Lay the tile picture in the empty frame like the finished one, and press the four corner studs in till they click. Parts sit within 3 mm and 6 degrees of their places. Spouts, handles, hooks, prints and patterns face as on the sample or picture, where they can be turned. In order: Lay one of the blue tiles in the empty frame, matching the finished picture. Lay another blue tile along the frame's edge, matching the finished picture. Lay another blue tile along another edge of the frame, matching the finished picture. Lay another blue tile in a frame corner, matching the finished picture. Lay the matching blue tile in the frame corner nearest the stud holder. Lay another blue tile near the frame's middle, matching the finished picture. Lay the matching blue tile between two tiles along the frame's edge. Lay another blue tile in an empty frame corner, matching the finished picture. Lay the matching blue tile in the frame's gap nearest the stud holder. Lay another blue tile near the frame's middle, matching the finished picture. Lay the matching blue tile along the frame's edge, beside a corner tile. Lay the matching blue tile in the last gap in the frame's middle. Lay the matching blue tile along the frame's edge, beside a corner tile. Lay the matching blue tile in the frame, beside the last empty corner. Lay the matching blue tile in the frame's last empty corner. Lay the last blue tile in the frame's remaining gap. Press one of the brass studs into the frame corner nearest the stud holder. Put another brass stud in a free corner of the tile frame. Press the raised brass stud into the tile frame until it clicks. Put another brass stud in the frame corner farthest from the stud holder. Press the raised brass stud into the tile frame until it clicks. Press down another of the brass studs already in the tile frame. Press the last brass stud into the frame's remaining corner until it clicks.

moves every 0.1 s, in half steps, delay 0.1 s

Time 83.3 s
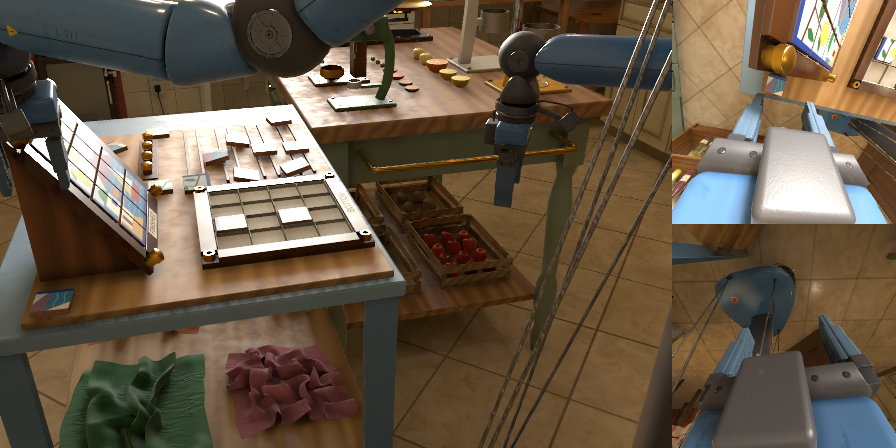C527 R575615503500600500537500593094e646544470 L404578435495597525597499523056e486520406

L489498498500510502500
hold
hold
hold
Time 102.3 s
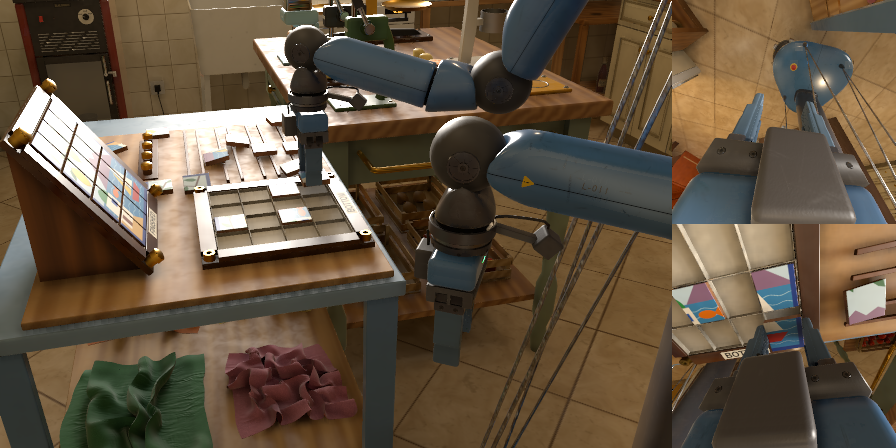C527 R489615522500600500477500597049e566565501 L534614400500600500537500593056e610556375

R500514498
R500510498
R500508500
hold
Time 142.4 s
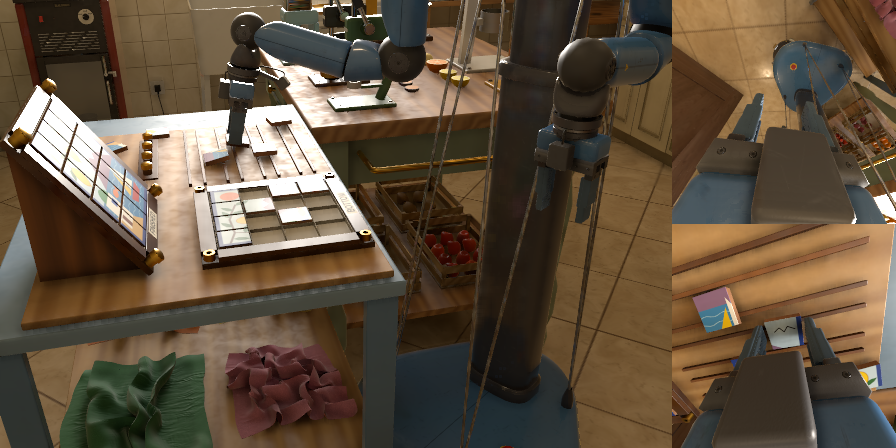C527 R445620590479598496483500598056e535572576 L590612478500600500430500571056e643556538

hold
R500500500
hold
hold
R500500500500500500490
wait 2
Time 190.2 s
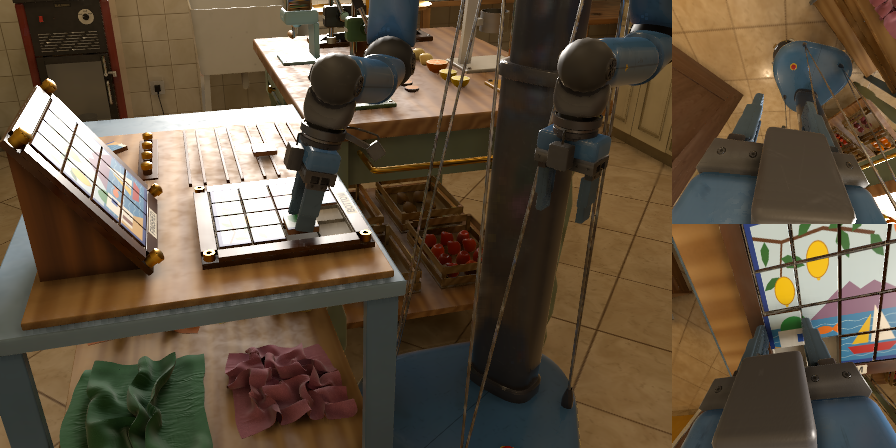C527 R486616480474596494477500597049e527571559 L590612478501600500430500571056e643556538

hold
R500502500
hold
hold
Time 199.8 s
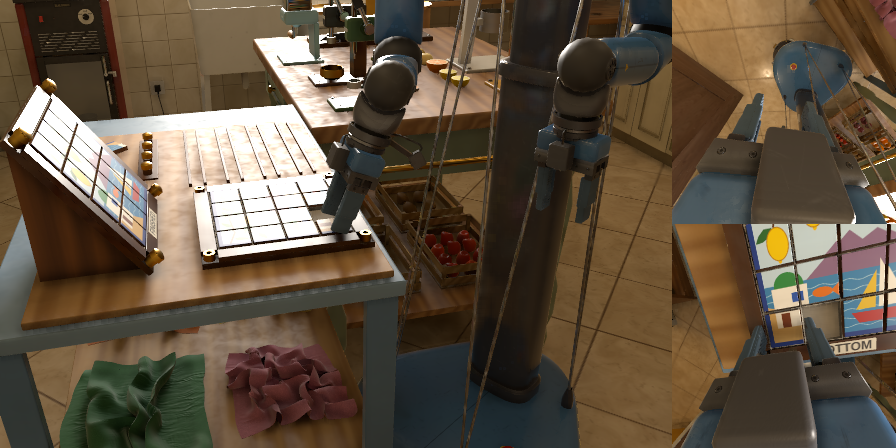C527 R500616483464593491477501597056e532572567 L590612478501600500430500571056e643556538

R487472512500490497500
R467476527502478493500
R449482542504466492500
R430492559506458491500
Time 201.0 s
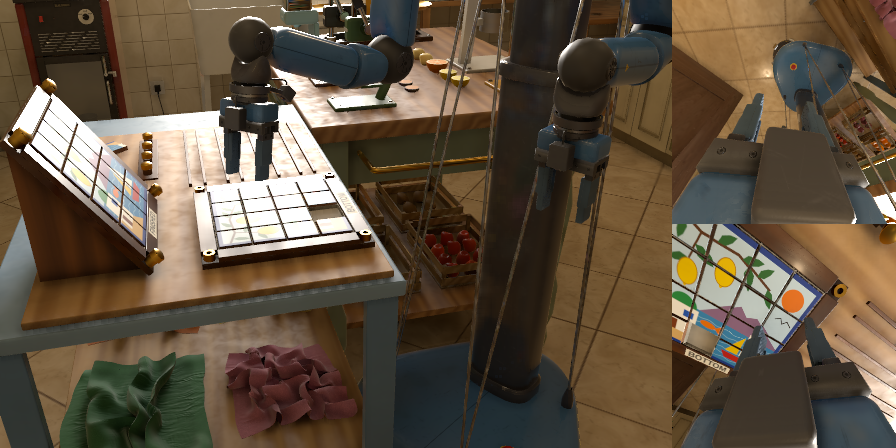C527 R459610518493599485413501549056e527572571 L590612478500600500430500571056e643556538

R405500580515450497500
R405500583516450498500
R405500583517452500500
R403498581516452501500
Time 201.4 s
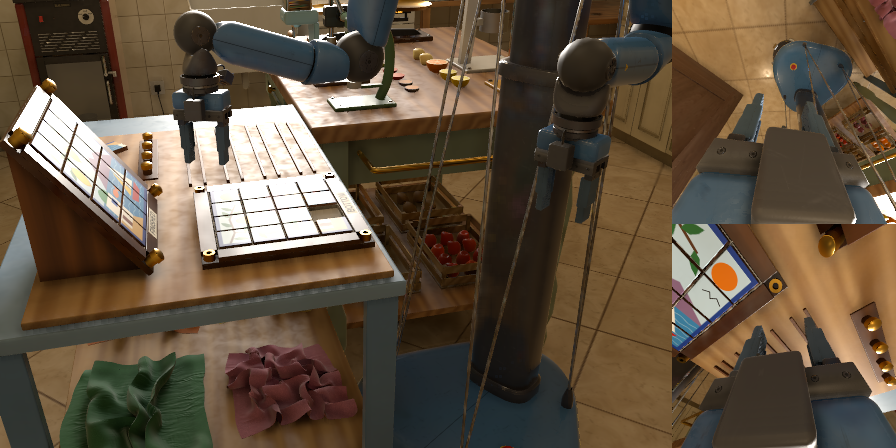C527 R438611536500600494401501514056e511569568 L590612478500600500430500571056e643556538

R401498581517450503500
R401498581518450504500
R401498581516450505500
R401498581515452507500
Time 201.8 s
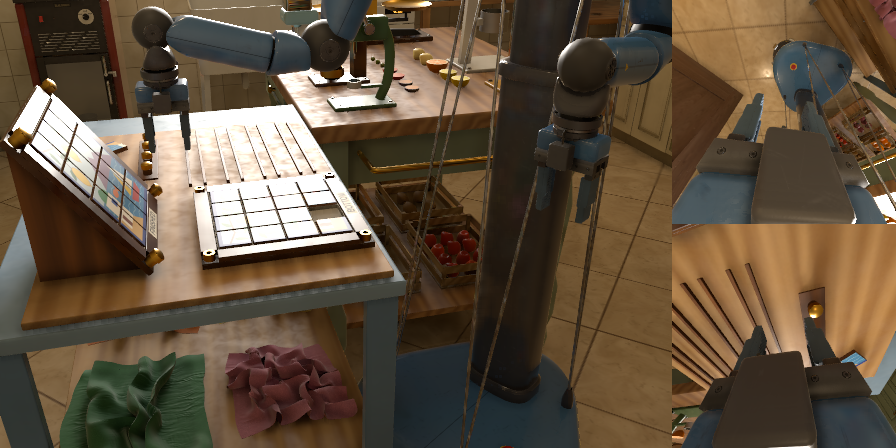C527 R417611555499600505403500477056e495564568 L590612478500600500430500571056e643556538

R399498579515452507500
R398500578514450509500
R401504575513450510500
R414506566512454509500
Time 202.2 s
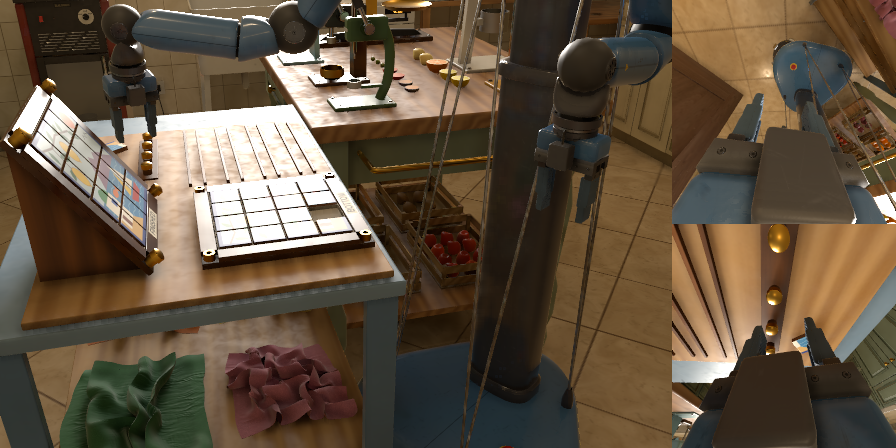C527 R395611572491599513418500443056e480555571 L590612478500600500430500571056e643556538

R431508551510460510500
R455508530506472508500
R477504512504486505500
R490500503502494503500
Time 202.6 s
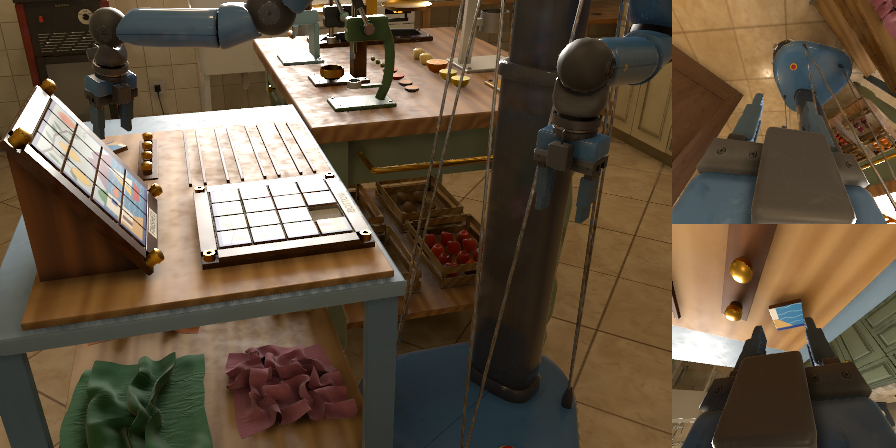C527 R380613584481597515437500422056e471548576 L590612478501600500430500571056e643556538

hold
hold
hold
R499512496
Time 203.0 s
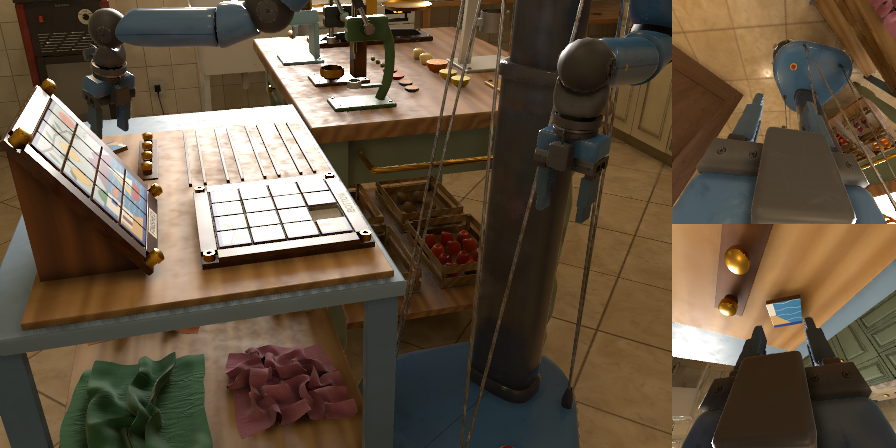C527 R379613585480597515439500421056e470547576 L590612478500600500430500571056e643556538

R497524492501498502500
R498530494
R498528497
R499520498
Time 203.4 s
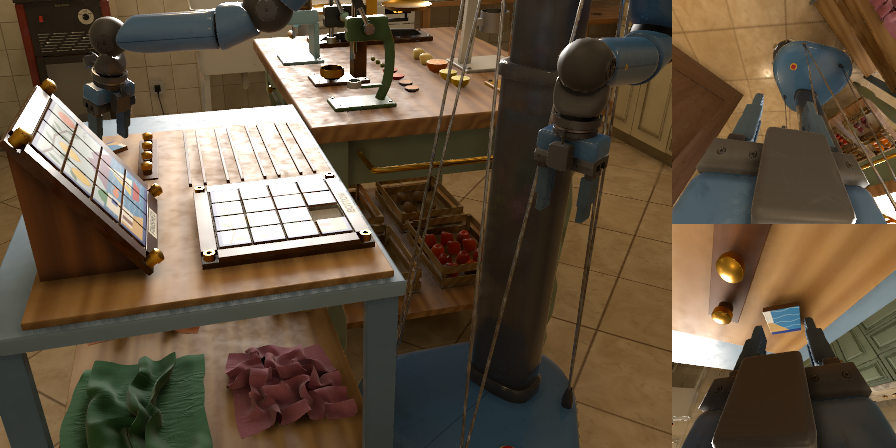C527 R378619584479596516440500420056e469546575 L590612478501600500430500571056e643556538

R500512500
R500508500
hold
hold
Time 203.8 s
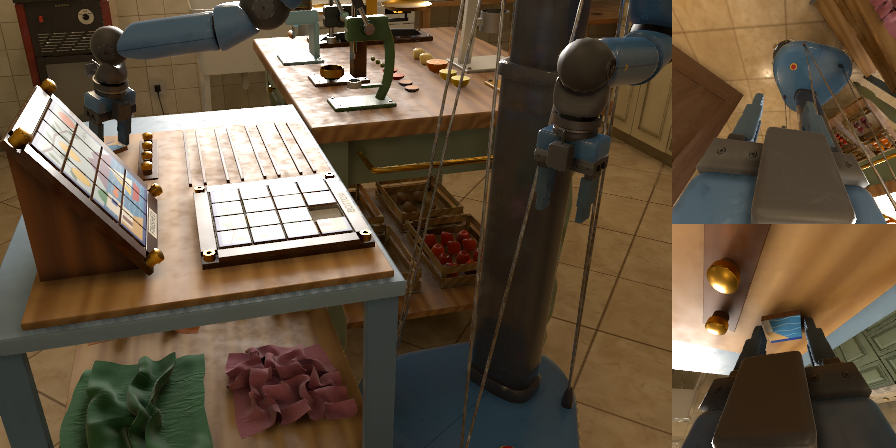C527 R378621584479596516440500420056e468546575 L590612478501600500430500571056e643556538

hold
R503498500500500500490
hold
R500500500
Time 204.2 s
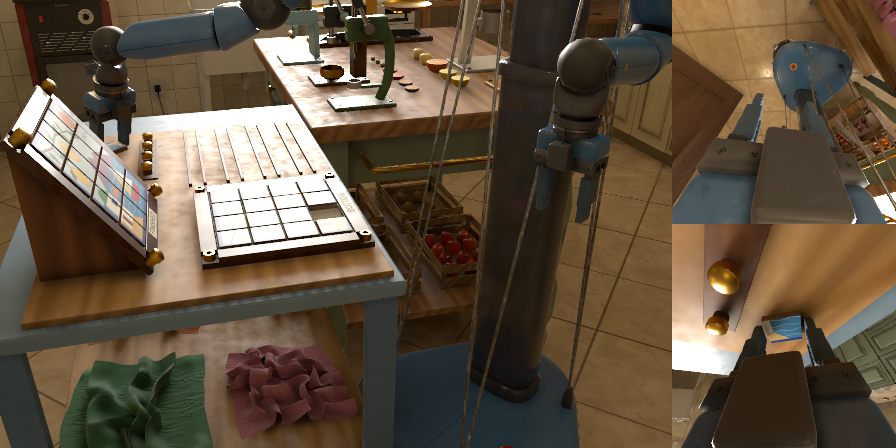C527 R378621584479596516440500420056e469546575 L590612478501600500430500571056e643556538

hold
hold
hold
hold
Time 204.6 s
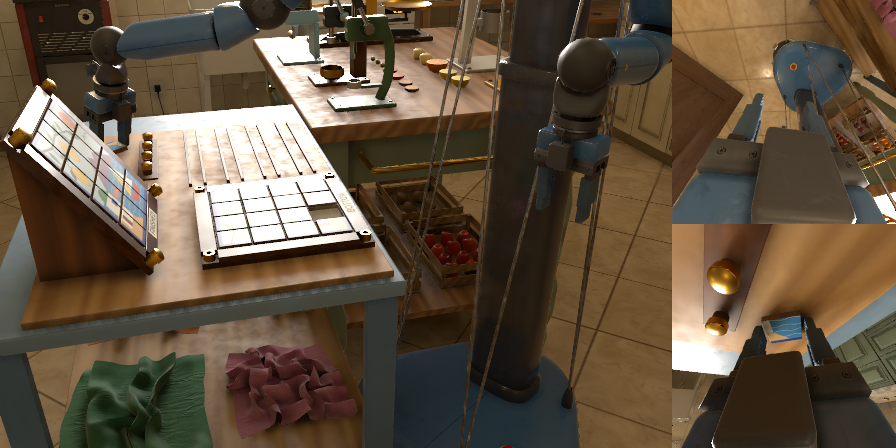C527 R378621584479596516440500420049e468546575 L590612478501600500430500571056e643556538

hold
hold
R500500500500500500496
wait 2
R500494500 L500494500
R500480500e500482500 L500482500e500482500
R501464502e498462501 L500466500e500464500
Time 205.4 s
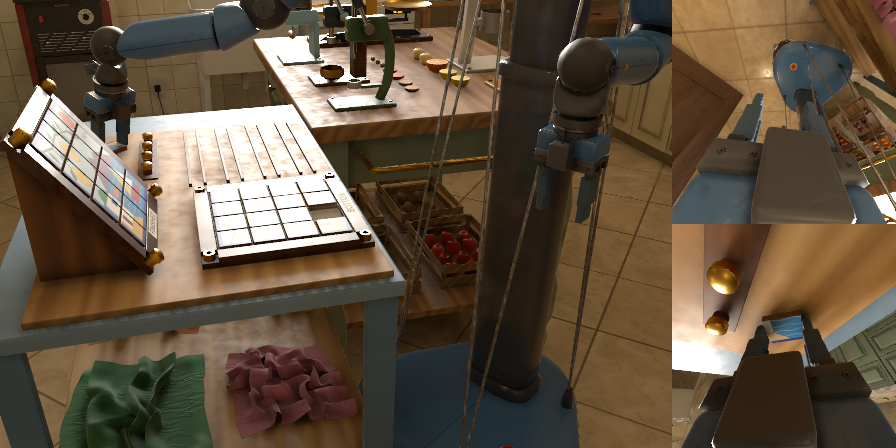C527 R378621584479596516440500420049e469546575 L590612478501600500430500571056e643556538

R501454502e498454501 L500456500e500456500
R503456500e500458500 L501458502e500458500
R502466499e497460500 L503466500e500462500
R500482500e497474500 L500482500e500478500
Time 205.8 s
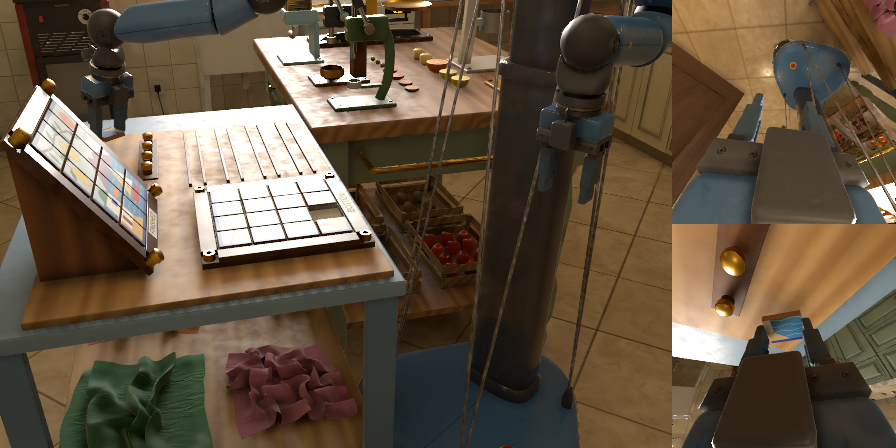C527 R378611584479596516440500420049e468535575 L590602478500600500430500571056e643545538

hold
hold
hold
hold
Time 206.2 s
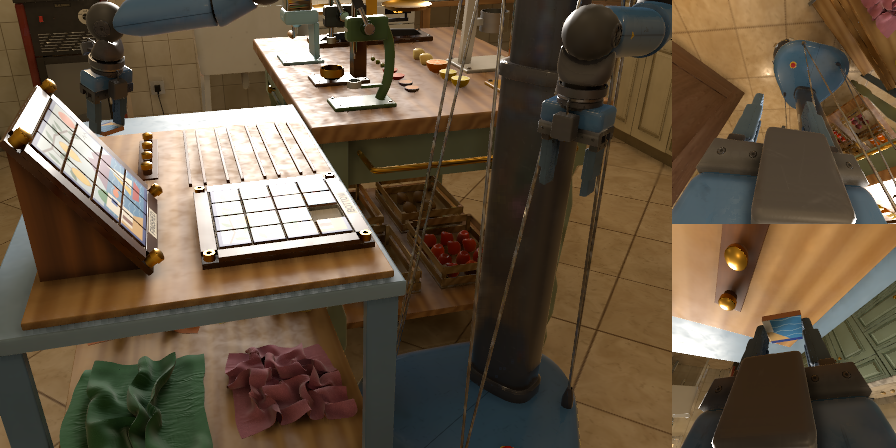C527 R378610584479596516440500420049e468534575 L590601478501600500430500571056e643545537

R506498495500504500500
R515498487500512500500
R533498471500524500500
R554498452500538500500
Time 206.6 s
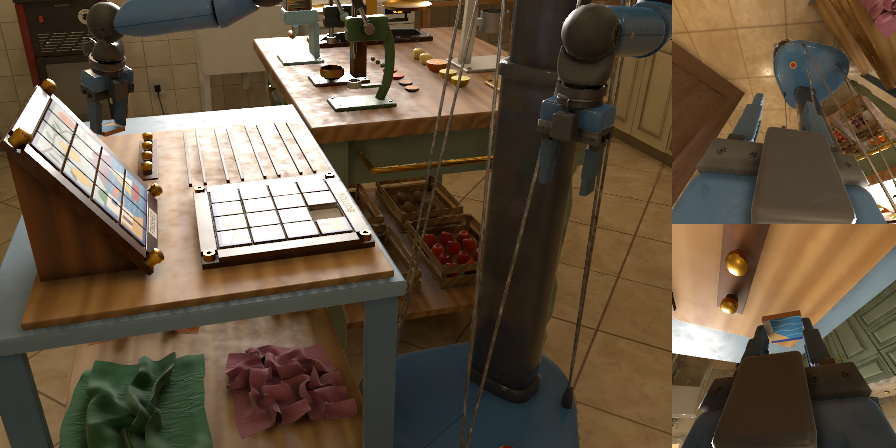C527 R380610583480596517437500423049e470535574 L590601478501600500430500571056e643545537

R574500435500548500500
R587500423500552500500
R595500420499552498500
R597500419499552498500
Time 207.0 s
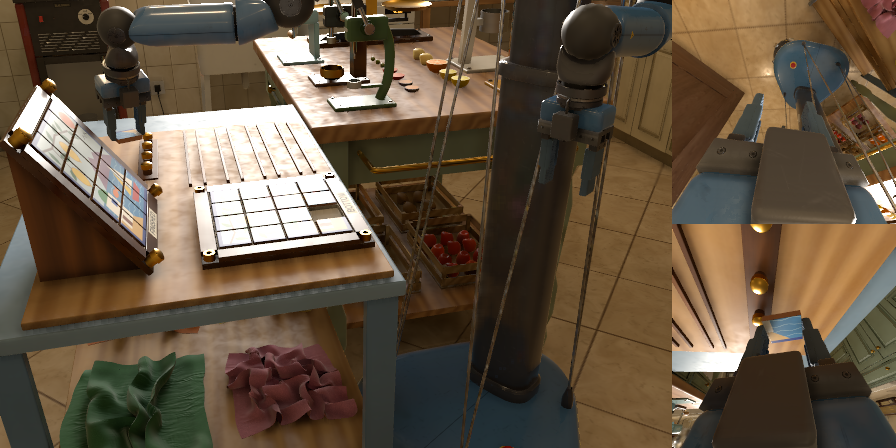C527 R397610567487596523412499452049e485547566 L590601478501600500430500571056e644545537

R597502419499554498500
R597502419499554498500
R597502419499554498500
R599502419500554497500
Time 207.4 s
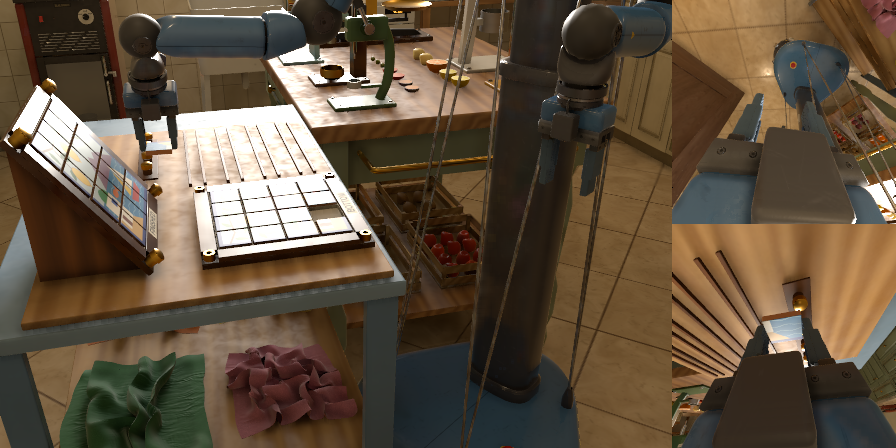C527 R416610551496597526401499486049e494551562 L590601478501600500430500571056e644545537

R601502418499554498500
R601502418499554498500
R602502420499554498500
R602500422499554498500
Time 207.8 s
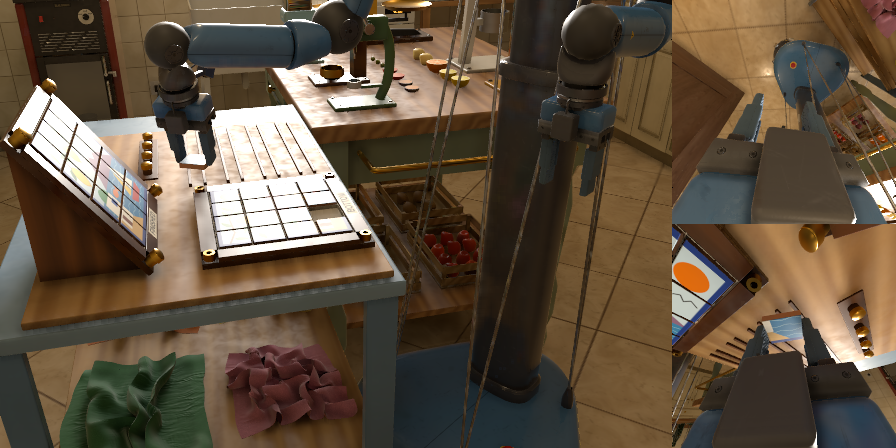C527 R441610531508597525405499532049e506555558 L590601478501600500430500571056e643545537

R603502424499554498500
R606502424499554498500
R607500426499554498500
R608502428499554498500
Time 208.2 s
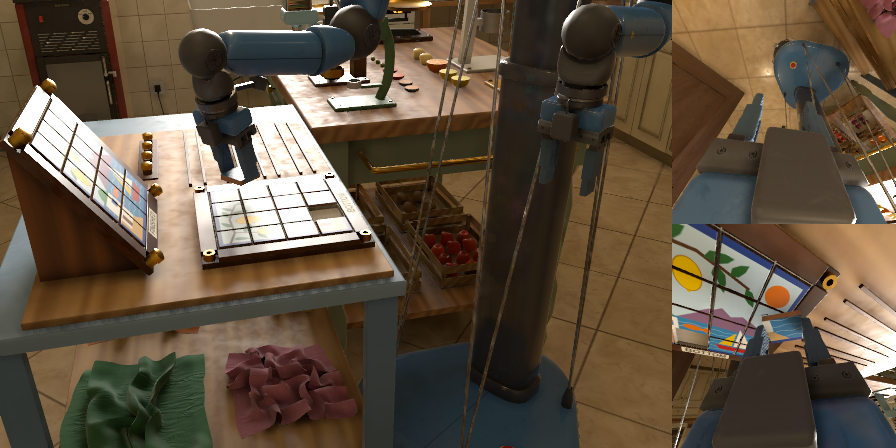C527 R461610517515597521423499563049e512556557 L590601478501600500430500571056e643545537

R609504432499554498500
R608506438499552498500
R596510449497550500500
R579512462497544500500
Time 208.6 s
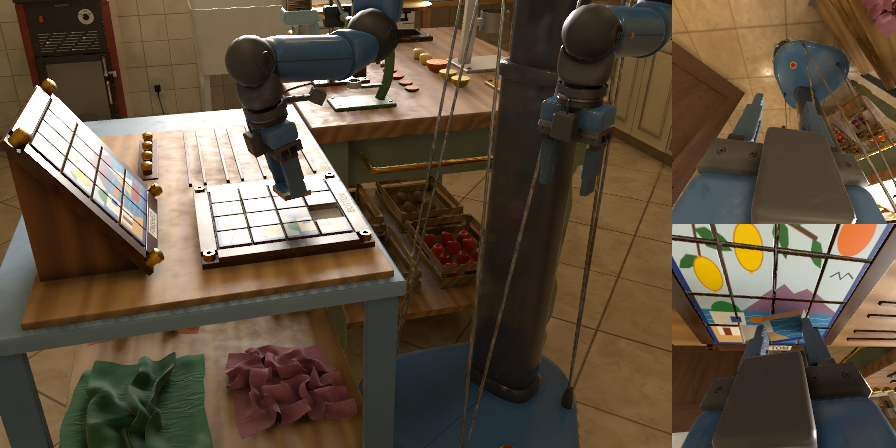C527 R487612501522597512458498591049e522559559 L590601478501600500430500571056e643545537

R551512475498530497500
R525508487498516497500
hold
R502502499500502500500
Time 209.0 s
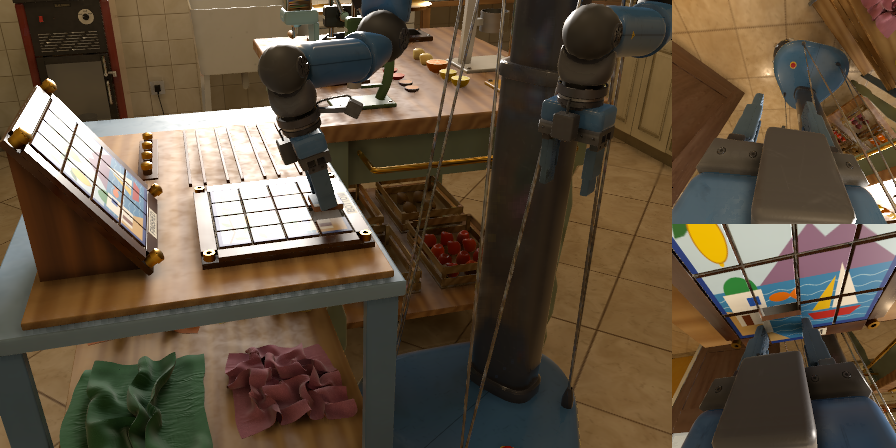C527 R497614497525597506476500597049e524559561 L590601478500600500430500571056e643545537

hold
hold
R499504498
R499510498498498501500
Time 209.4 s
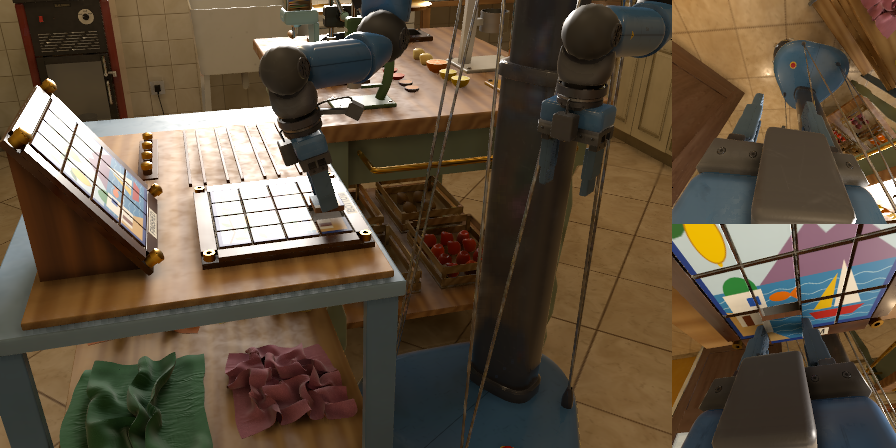C527 R497614496525597506477500597049e524559561 L590601478501600500430500571056e643545537

R499512498
R500510500
R500508500
R500506500
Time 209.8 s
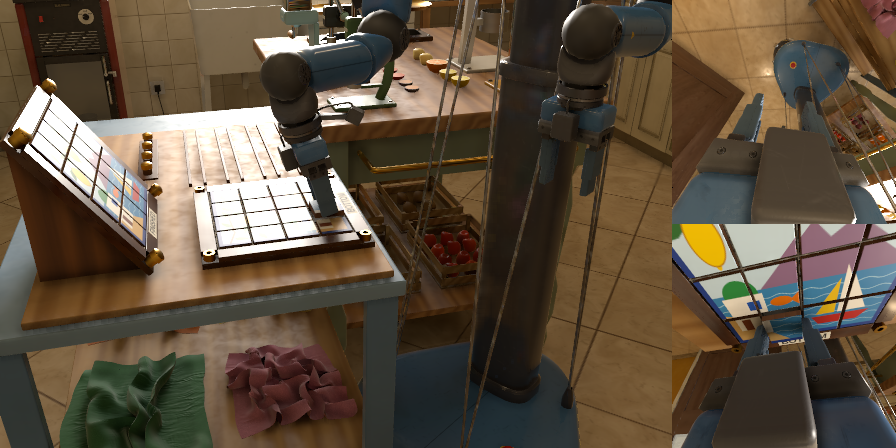C527 R497617496525597506476500597049e524559561 L590601478501600500430500571056e643545537

hold
hold
hold
R500500500500500500510
R500500500500500500504
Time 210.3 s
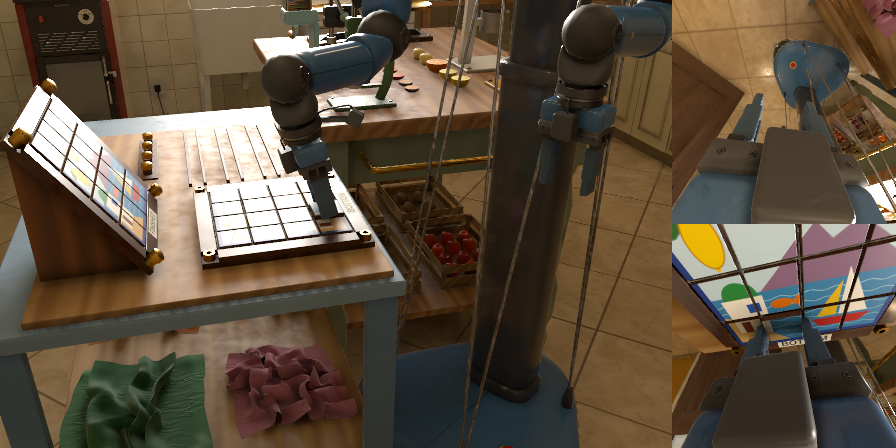C527 R497617496525597506476500597049e524559561 L590601478501600500430500571056e643545537

R500496500
R500488500
R497480502
R492474506
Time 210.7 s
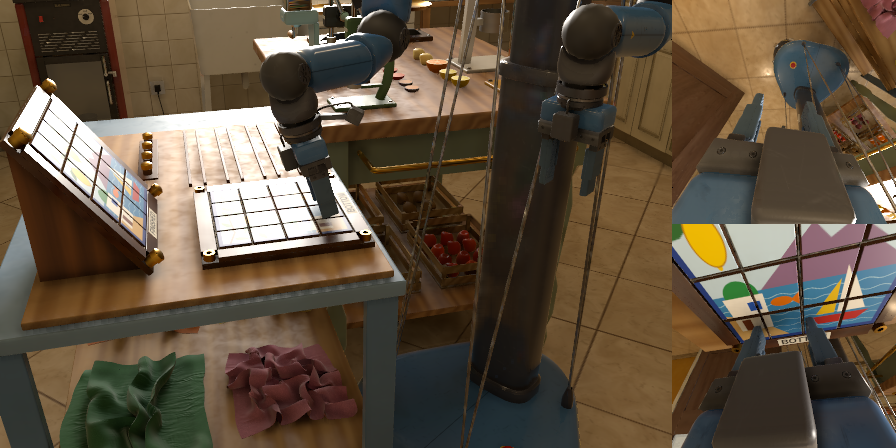C527 R496615496524597506476500597053e524559561 L590601478501600500430500571056e643545537

R476474515500500503500
R451480528499500506500
R426488545499502506500
R406494554498502507500
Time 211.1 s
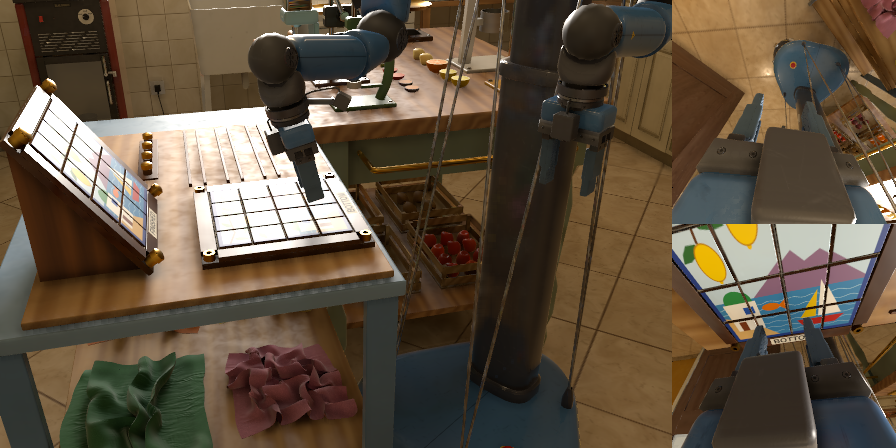C527 R489611501522597505476500597053e523559562 L590601478500600500430500571056e643545537

R397498559499500508500
R393500564500500510500
R393502564500500510500
R392500562499500508500
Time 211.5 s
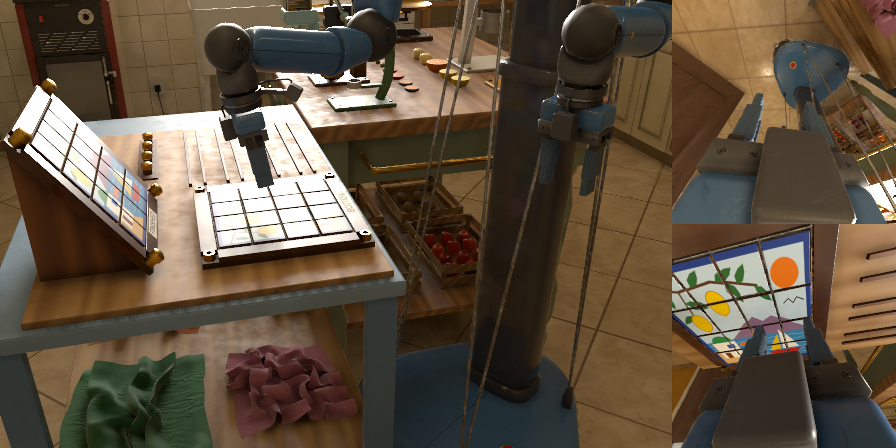C527 R466610514517599503477500597053e519559563 L590601478500600500430500571056e643545537

R392500562499500508500
R390500564498500511500
R390500564498500511500
R392500562500500510500
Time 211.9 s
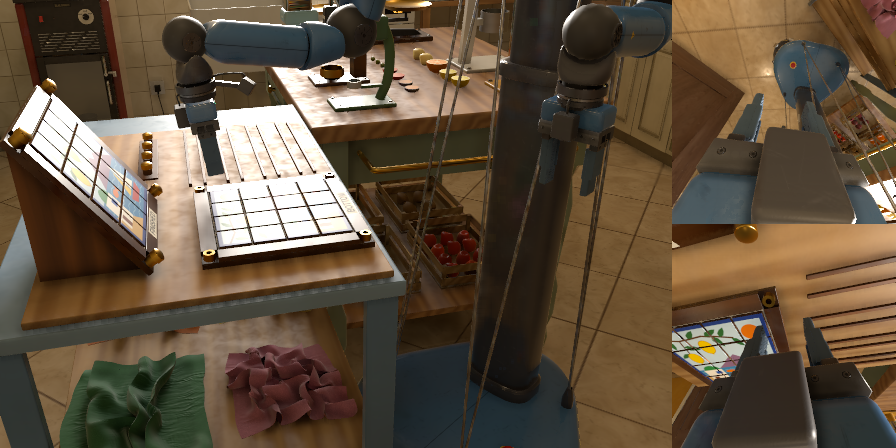C527 R440610530510600501477501597053e506556563 L590601478500600500430500571056e643545537

R392500562500498510500
R393502564499500508500
R401506558499500508500
R416510547499500508500
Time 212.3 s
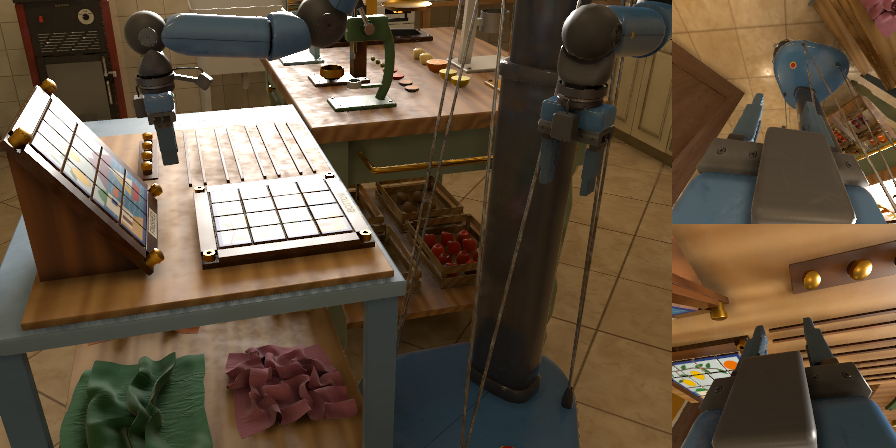C527 R417611544504600500477501597053e492550564 L590601478500600500430500571056e643545537

R441510534499500508500
R465506521
R486504508
R496500501
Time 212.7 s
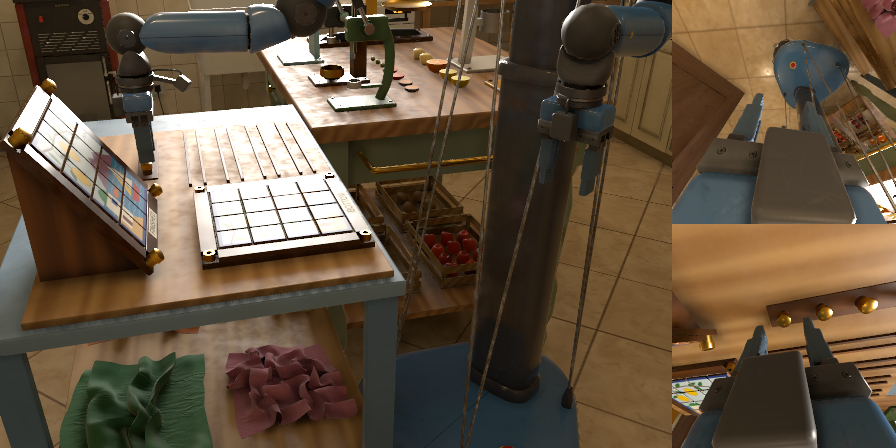C527 R408613549501600500477500597053e486547566 L590601478501600500430500571056e643545537

R499498498501500502500
hold
hold
R499510498500500500479
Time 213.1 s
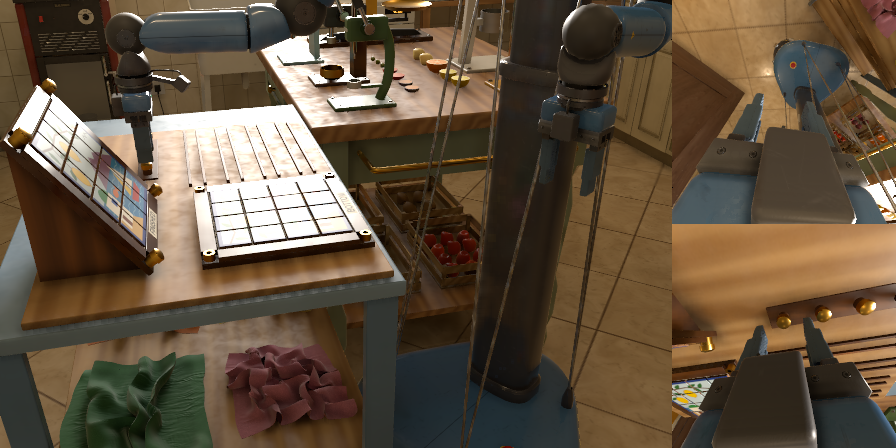C527 R408613549500600500477500597053e486547565 L590601478501600500430500571056e643545537

R498518497
R498522497
R499520498498498501500
R500516500
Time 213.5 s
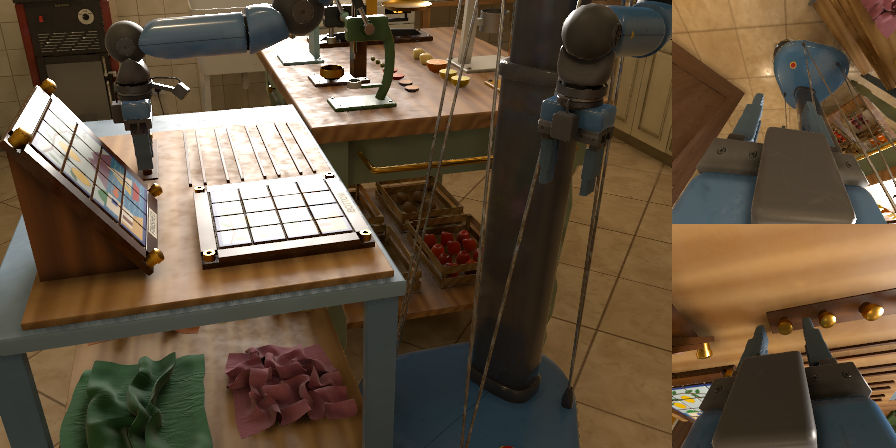C527 R407617548500600500476500597036e485546565 L590601478501600500430500571056e643545537

R501510502500500500500
R500504500
hold
R500500500
hold
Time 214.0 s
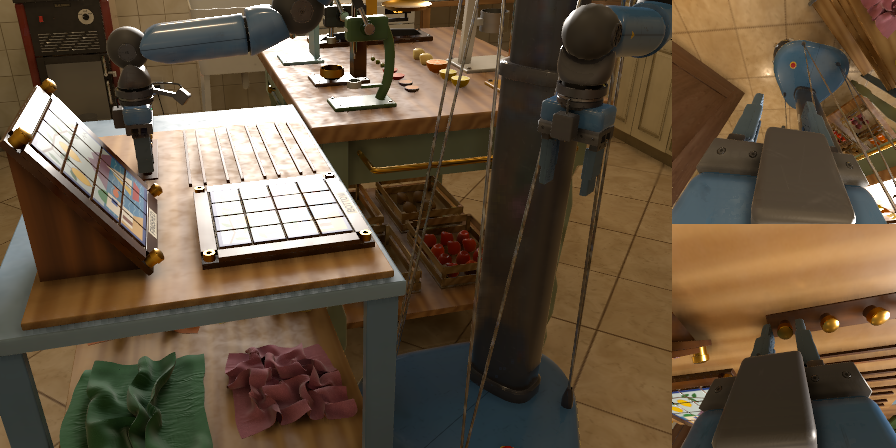C527 R407619548500600500476500597032e484546565 L590601478501600500430500571056e643545537

R500500500500500500468
hold
hold
hold
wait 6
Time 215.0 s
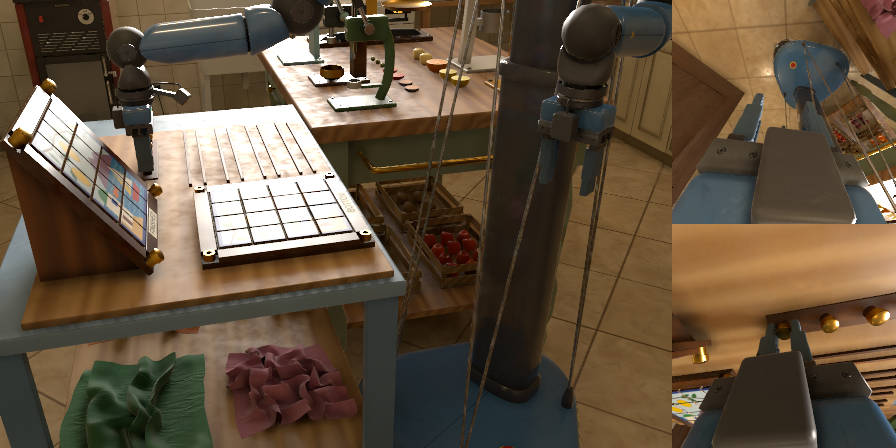C527 R407619548500600500476500597020e484546565 L590601478501600500430500571056e643545537

R501498502
R501488502
R500476500
R500464500
R502456499
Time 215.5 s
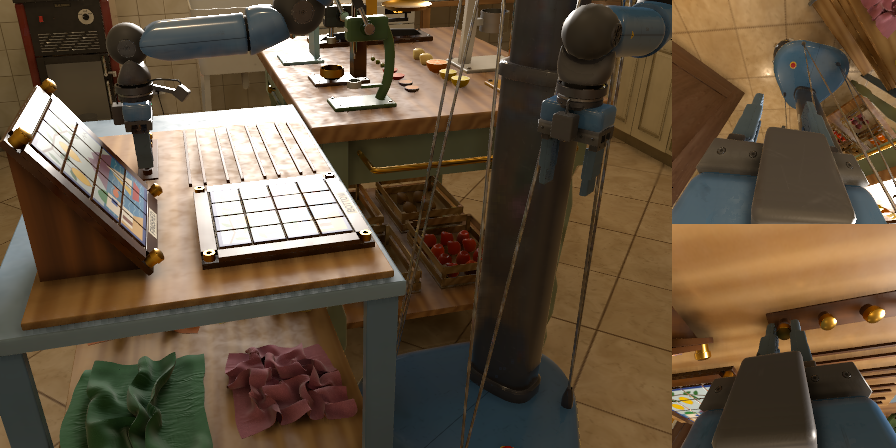C527 R407615548500600500476500597020e485547565 L590601478501600500430500571056e643545537

R505460496
R512470489
R528484474
R546496461
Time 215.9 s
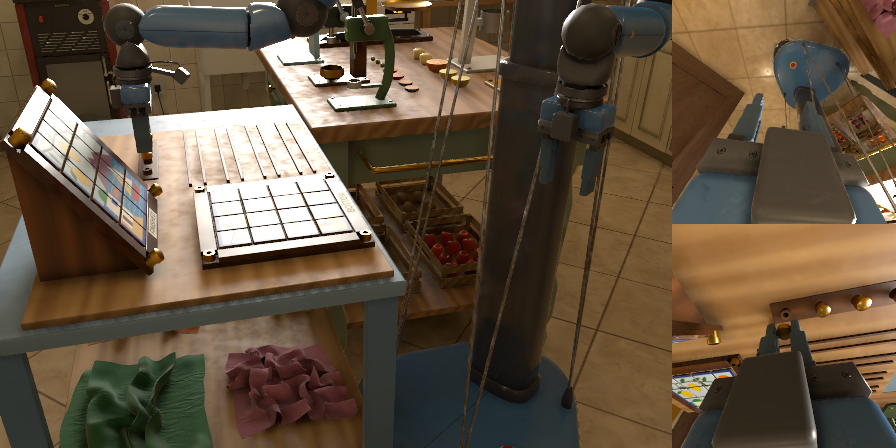C527 R409608546499600500476500597020e488548565 L590601478501600500430500571056e643545537

R564500445
R576500434
R581504431
R579510432
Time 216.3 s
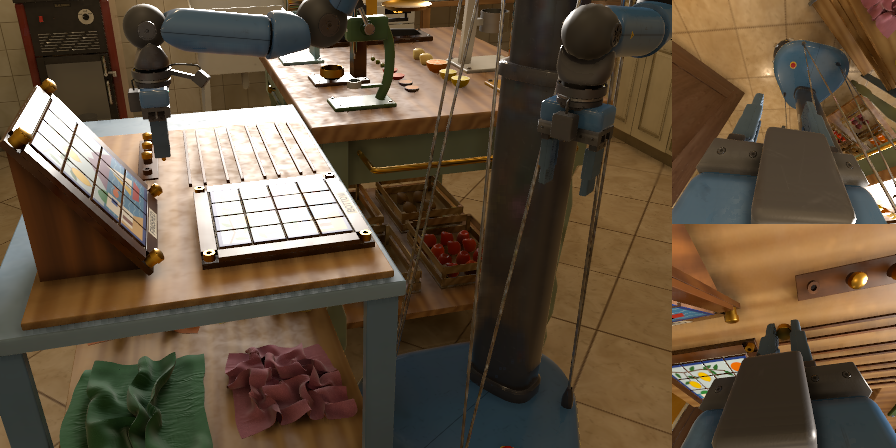C527 R421608536499600500476500597020e497553563 L590601478501600500430500571056e643545537

R569514442
R554518452
R533516471499502498500
R517512485
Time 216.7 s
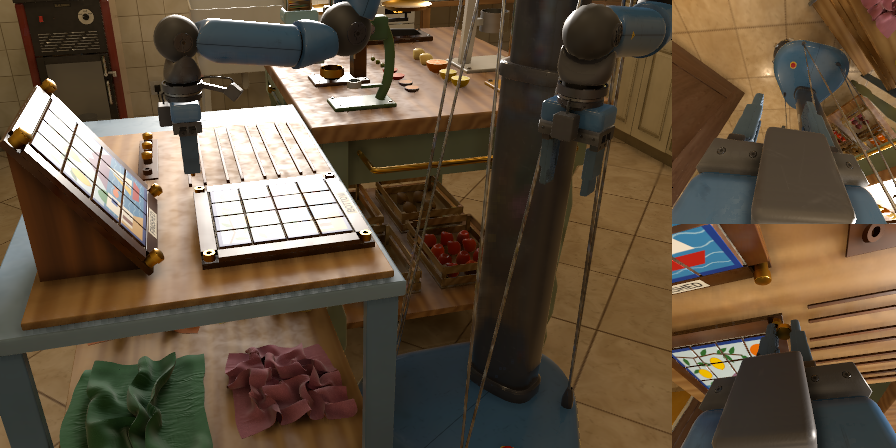C527 R437611523499600500476500597020e507556561 L590601478501600500430500571056e643545537

hold
hold
hold
R498504501
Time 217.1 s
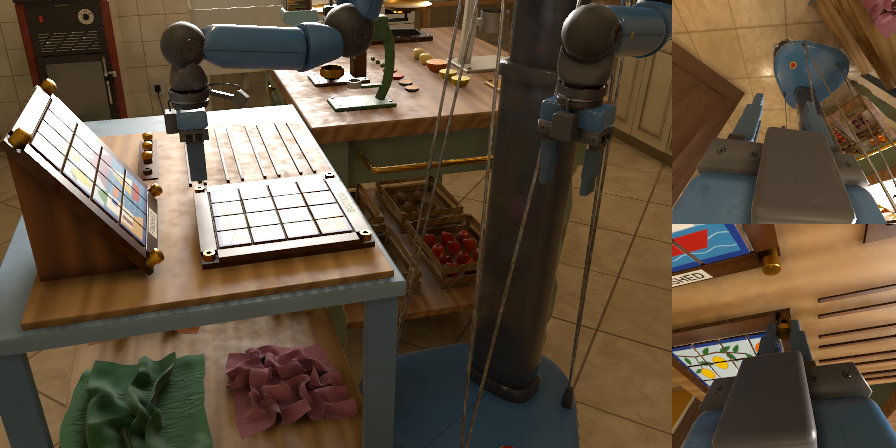C527 R439612521500600500477500597020e508556561 L590601478501600500430500571056e643545537

R497510500
R497512500
R497512500
R500514500
